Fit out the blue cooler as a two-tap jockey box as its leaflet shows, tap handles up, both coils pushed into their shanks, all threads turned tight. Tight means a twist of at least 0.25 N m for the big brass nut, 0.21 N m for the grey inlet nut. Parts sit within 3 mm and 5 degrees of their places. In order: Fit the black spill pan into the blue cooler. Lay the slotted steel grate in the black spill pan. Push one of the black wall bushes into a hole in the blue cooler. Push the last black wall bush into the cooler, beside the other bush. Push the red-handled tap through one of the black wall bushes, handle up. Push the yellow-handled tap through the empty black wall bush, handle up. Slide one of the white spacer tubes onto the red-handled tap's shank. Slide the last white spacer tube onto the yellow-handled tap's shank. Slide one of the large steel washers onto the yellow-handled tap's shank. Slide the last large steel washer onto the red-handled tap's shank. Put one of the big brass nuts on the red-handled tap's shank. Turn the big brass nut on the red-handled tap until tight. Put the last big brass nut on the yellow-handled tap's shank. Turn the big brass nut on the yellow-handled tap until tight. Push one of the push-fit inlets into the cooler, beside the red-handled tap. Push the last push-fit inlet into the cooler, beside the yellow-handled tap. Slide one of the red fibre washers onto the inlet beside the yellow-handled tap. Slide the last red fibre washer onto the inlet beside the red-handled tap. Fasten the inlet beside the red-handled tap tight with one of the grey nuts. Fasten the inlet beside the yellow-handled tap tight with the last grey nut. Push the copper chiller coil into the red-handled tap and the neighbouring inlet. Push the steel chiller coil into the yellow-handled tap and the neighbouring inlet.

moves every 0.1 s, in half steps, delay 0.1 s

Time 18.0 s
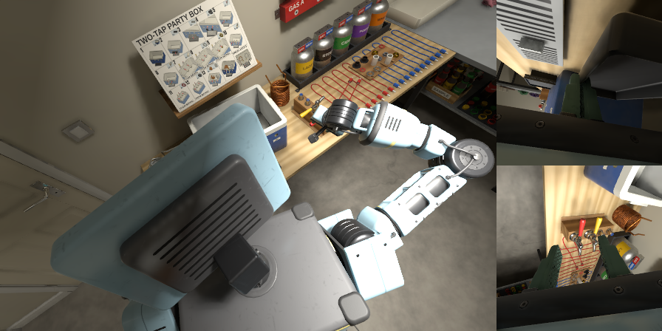C562 R539684378492587549421464550050e610649315 L386751350562565545441500581002e360716247

L556418426498506499500
L560420422499506497500
L564422422501506498500
L569424426501506498500
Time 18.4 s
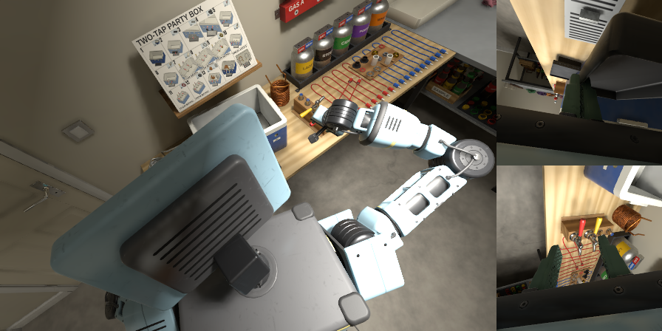C562 R539684378492587549421464550050e610649315 L398734333563565543444500583002e354710233

L584430442501506498500
L597440465499506497500
L610452500498506499500
L615468528500506500500
